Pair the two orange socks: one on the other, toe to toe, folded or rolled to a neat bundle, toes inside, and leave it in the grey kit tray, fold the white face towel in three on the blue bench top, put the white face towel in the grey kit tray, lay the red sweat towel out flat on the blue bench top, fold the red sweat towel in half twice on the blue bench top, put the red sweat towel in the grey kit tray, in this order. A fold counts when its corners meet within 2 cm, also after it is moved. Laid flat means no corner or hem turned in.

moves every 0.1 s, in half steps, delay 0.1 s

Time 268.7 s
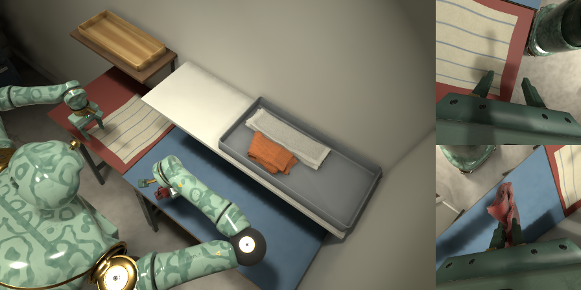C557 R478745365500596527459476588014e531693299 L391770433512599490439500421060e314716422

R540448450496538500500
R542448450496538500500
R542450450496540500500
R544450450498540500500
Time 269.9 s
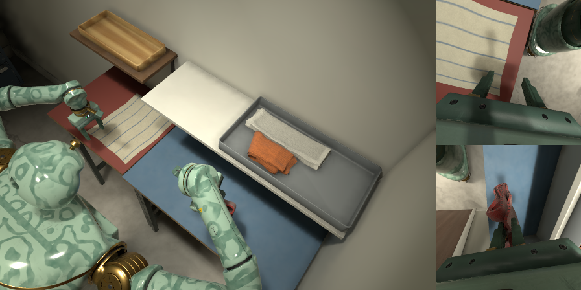C557 R514711339521596519540474588013e527686266 L391770433512599491439500421060e314716422

R566458481504530496500
R554466484502524496500
R539476490502516496500
R527486493502512496500
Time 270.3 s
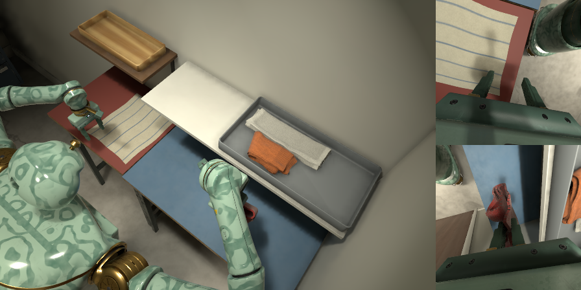C557 R528703335526595518556470577013e526685263 L391770433512599491439500421060e314716422

R513492495
hold
hold
hold
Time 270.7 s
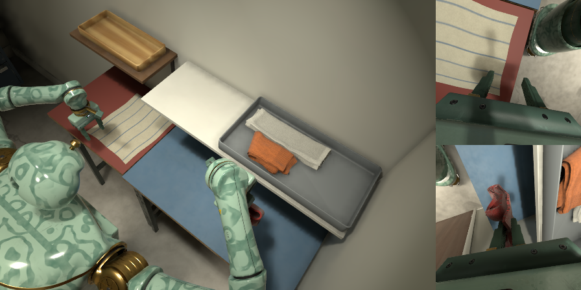C557 R529702335528594517558469575013e526684263 L391770433512599491439500421060e314716422

hold
R500492498 L498492498
R498480498e494480495 L498480498e498488496
R498468498e493466493 L500468500502500498500e499476494
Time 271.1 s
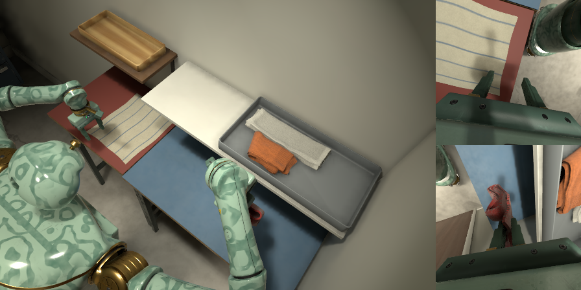C557 R529701335528595517558469575013e525683263 L391769433512599490439500421060e313715422

R496458496e492458495 L500460498e501470494
R496454496e492458497 L498452498e503468494
R500452500502502498500e492456499 L500452500e503466494
R500456500e494458497 L500458500e503464494
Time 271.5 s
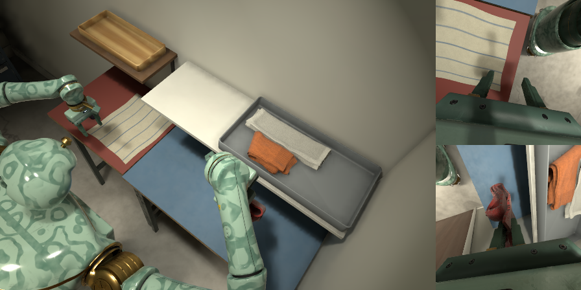C557 R529691334528594517558469575013e524673262 L391759433513599491439501421060e313708420

R498458498e494456497 L498458498e503462494
R500456498e492454497 L498456500e503460494
R500456500e492454497 L500456500e502460496
R500460500e494458499 L500460500e502462496
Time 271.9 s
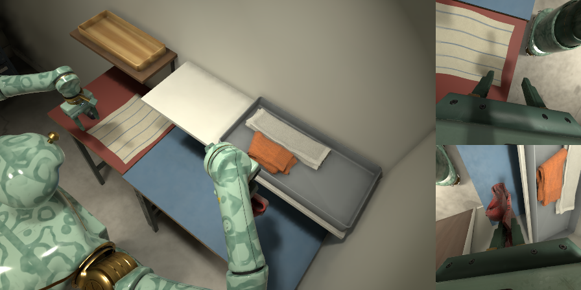C557 R529682334529594518558468575013e522663261 L390750433513599491439501421060e314700419

R500464500e494460497 L500464500e502464496
R500464500e494460497 L500464498e502466496
R500460500e494458499 L500462498e502464496
R498462500e496460500 L498462500e502464496
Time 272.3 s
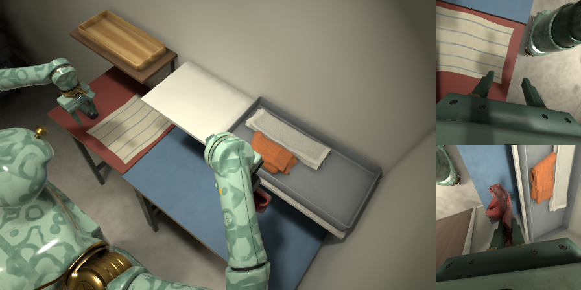C557 R529674334529594518558468575013e521654261 L391742433513599491439501421060e314692418

R498462500e496460500 L498462500e502464496
R500462498e494458497 L500462500e502462496
R500460498500500502500e494458499 L500460500e502460496
R500464500e496460500 L500464500e502464496
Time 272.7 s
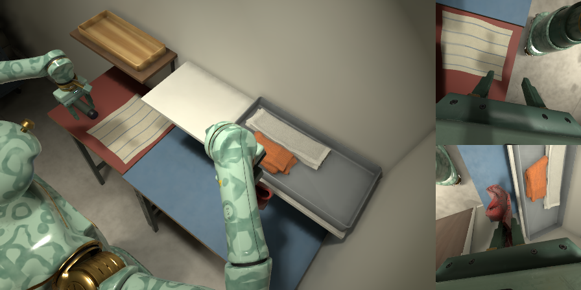C557 R529665334528594518558468575013e520645261 L391734433513599491439501421060e314684417

R500460502e496458500 L500460500e502462496
R500460500e496456500 L500460500e502460496
R500466500e496460498 L500466498e502460496
R502476500e498468498 L500476498e502466496
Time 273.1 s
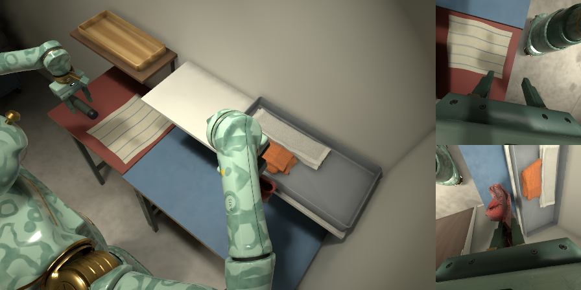C557 R529657334528594518558469575013e519636260 L391725433513599491439501421060e315675416

R502486500 L500486500500500502500
R500496500
hold
hold
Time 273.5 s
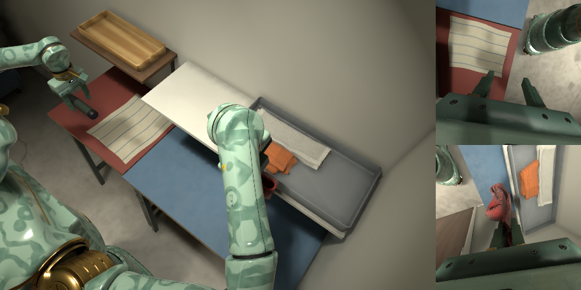C557 R530655335528594518558469575013e519634260 L391723433512599491439500421060e315673416

hold
hold
hold
hold
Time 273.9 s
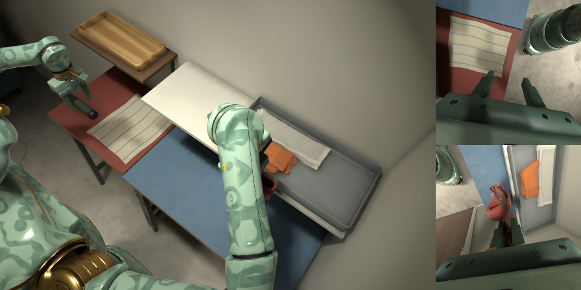C557 R529655335528594518558469575013e519634260 L391723433512599491439500421060e315673416

hold
hold
hold
hold
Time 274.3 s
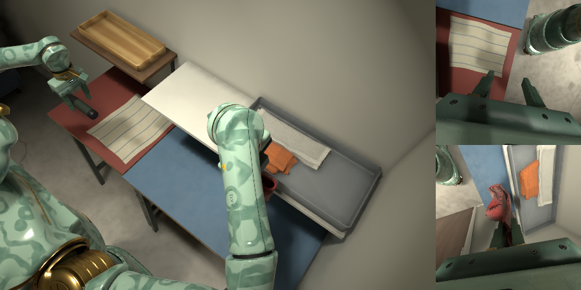C557 R529655335528594518558469575013e519634260 L391723433512599491439500421060e315673416

hold
hold
B504500502
B510499505
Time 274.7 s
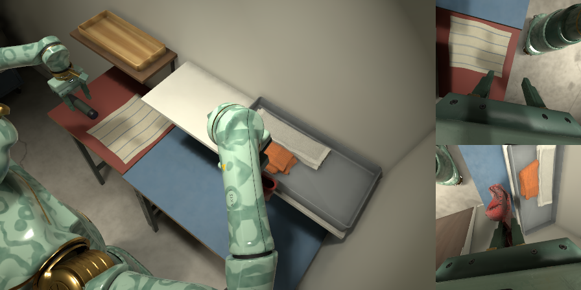C557 R529655335528594518558469575013e519634261 L391723433512599491439500421060e315673417

B515499508
B520499510
B523499512
B526498513
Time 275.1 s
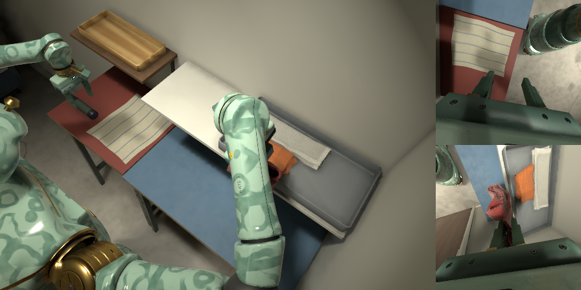C557 R533655344527594518556469577013e525634271 L392723439512599492441500419060e317673421

B526498514
B525499513
B523499512
R496496498 B520499510
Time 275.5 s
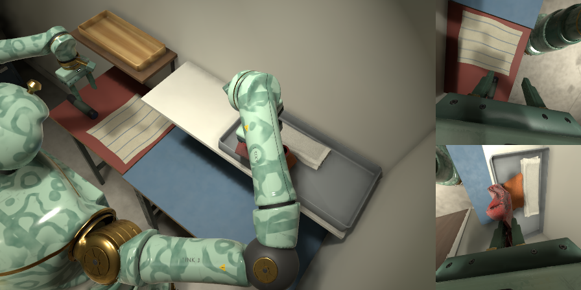C557 R539655358526594519553469579013e534634285 L394723447512599492445500417060e320673426

B515499508
B510499505
hold
hold
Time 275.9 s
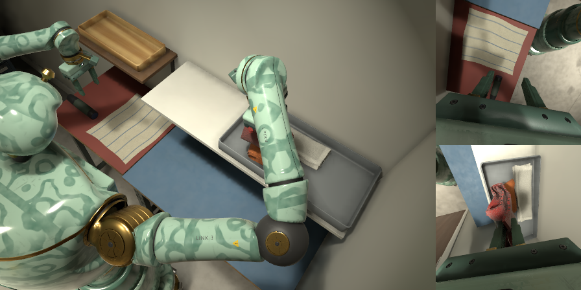C557 R541655366526594520552469580013e537634291 L395723452513599492446500416060e321673428

hold
hold
hold
hold
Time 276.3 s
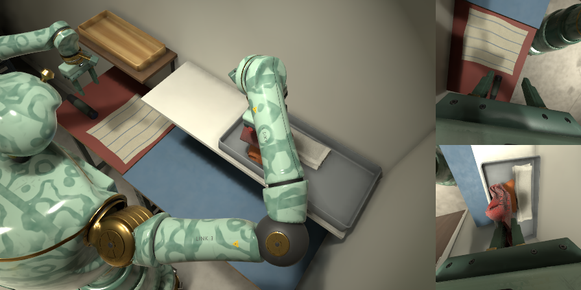C557 R541655365526594520552469580013e537634290 L394723452513599492446500416060e321673428

R512500497
R527502495502500498500
R551506495504502496500
R571510494504504496500
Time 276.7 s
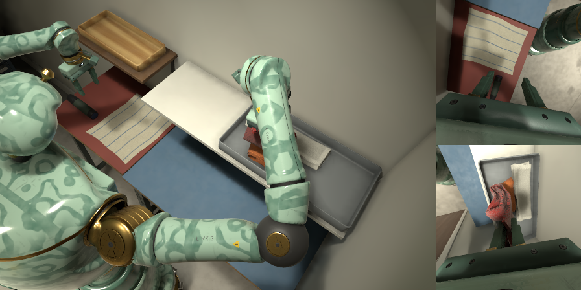C557 R545655365527594521552468579013e537636289 L394723452513599492446500416060e321673428

R581512493504502496500
R585512491505502494500
R587510491507504493500
R587510493507504495500
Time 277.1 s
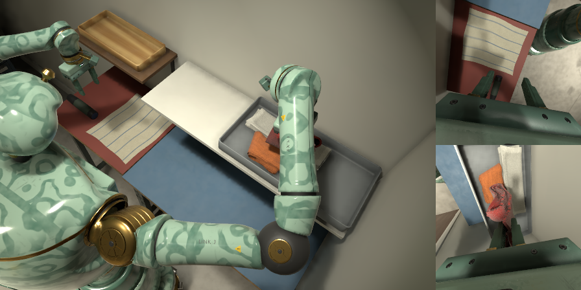C557 R563658364529593523553464577013e538640287 L394723452513599492446500416060e321673428

R589510494507504495500
R587512491507504493500
R587510491507504493500
R587510491507504495500
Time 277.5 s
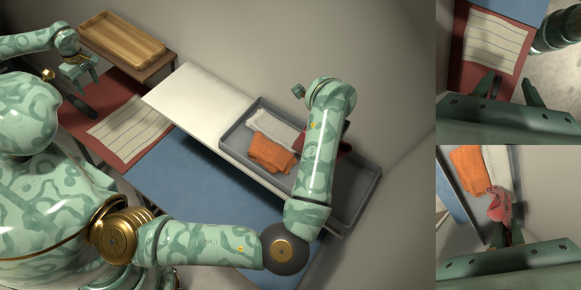C557 R582661362533591526553459574013e539642288 L394723452513599492446500416060e321673428

R589510494507504495500
R585512495507502493500
R575520498507502493500
R562528503507502493500
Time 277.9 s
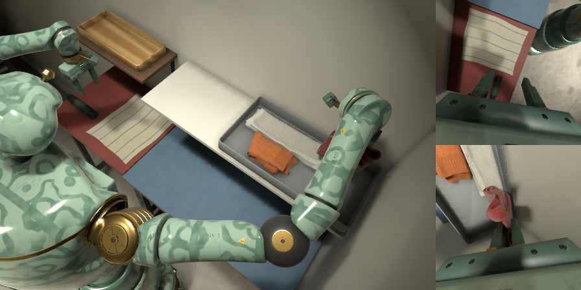C557 R601664361536589529553455571013e540643294 L394723452513599492446500416060e321673428

R545540509507502493500
R529550513509502493500
R515554512509500495500
R506554505506500497500
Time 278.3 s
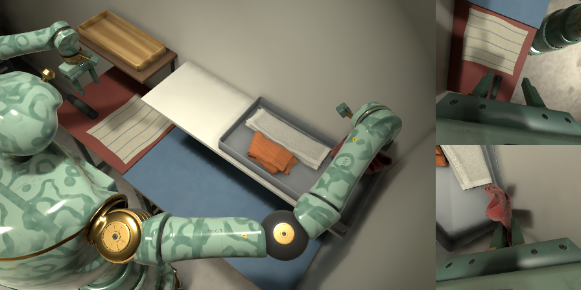C557 R610674363541585532552449569013e541649294 L394723452513599492446500416060e321673428

R493544491500500500500
R480538480496500504500
R471534471493500507500
R470532465489500509500
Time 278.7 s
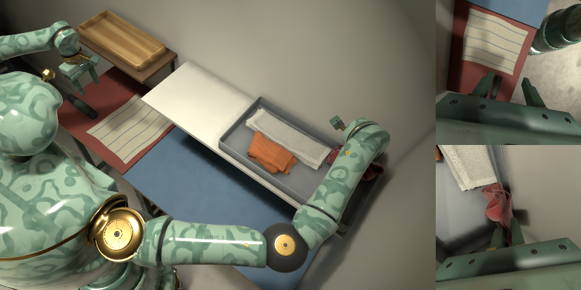C557 R608683361540586532553450569013e541653288 L394723452513599492446500416060e321673428

R468532464487500511500
R467534466487500511500
R469536469487500511500
R471536469485500512500
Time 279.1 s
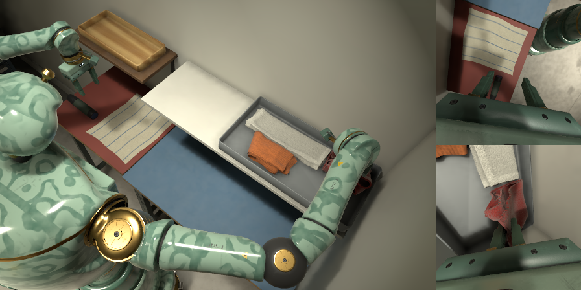C557 R601691353534591524556461573013e541655283 L394723452513599492446500416060e321673428

R473536471485500512500
R477534475485500512500
R482530482487500511500
R489528489489500509500
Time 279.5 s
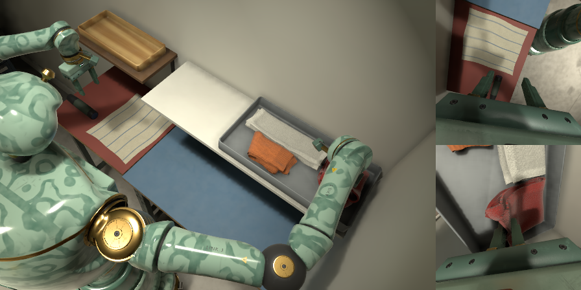C557 R596699348526596513558474577013e540656282 L394723452513599492446500416060e321673428

R494526495491500507500
R500520500493500505500
R500514500
R500510502
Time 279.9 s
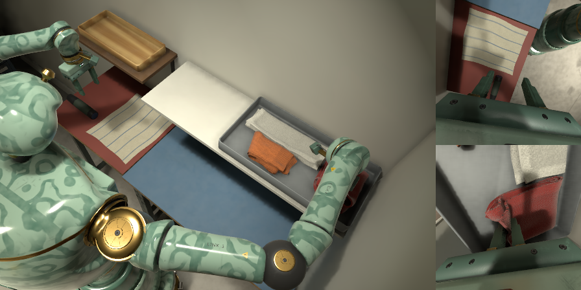C557 R595704347521597508559481578012e541656285 L394723452513599492446500416060e321673428

R500506500
hold
hold
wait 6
R500502500498500502508
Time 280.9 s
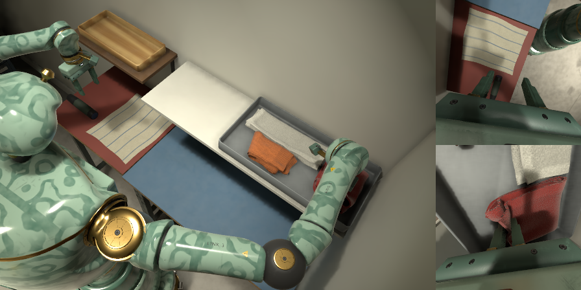C557 R595705347521597508559481578013e541656285 L394723451513599492446500416060e321673428

R500500498500500502510
R496502496500500502509
R495502493498500502509
R493500491
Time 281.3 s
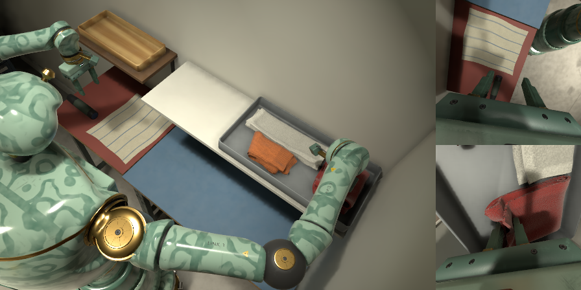C557 R595705346520598507560482578032e541656284 L394723452513599492446500416060e321673428

R493500489498500502520
R493500489496500504500
R493500491496500504510
R493500491
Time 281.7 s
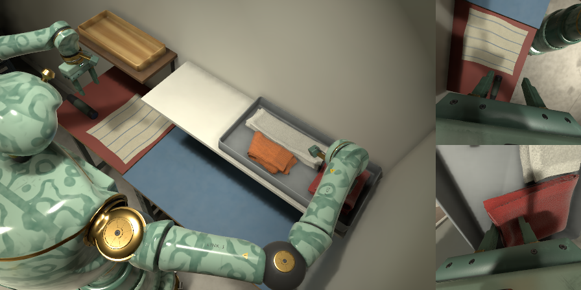C557 R593705344518598505560485579052e541656283 L394723452513599492446500416060e321673428

R493502491498500502500
R495500491
hold
R498494498
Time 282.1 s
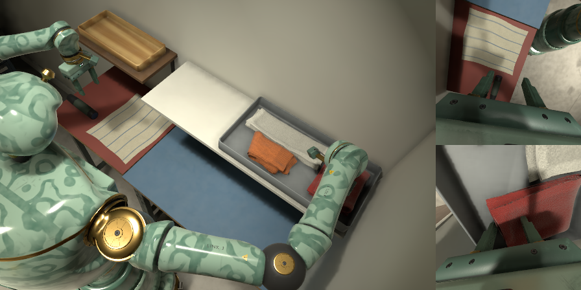C557 R592705343518598504560486579052e541656282 L394723452513599492446500416060e321673428

R498486500498502502505
R498470500
R500456502498500502507
R498450500498498504500
